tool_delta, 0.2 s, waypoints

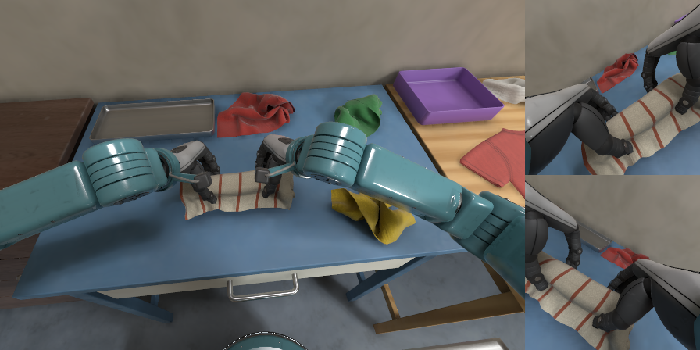R 2 422 301, -31 95 -3, -16 -2 99, 42, tips 16 7 124, 21 64 126, 4 64 126. L -103 423 289, 31 95 3, 5 2 -100, 42, tips 16 -5 124, 21 -63 126, 4 -63 127. Base. Head -6 54. Camera 1261, 0 81 58, 100 0 0

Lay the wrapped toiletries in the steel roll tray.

R507513490500500500485t499509500i499495499m500497499 L498488487500500500485t499491500i500506498m500504499 B500500500
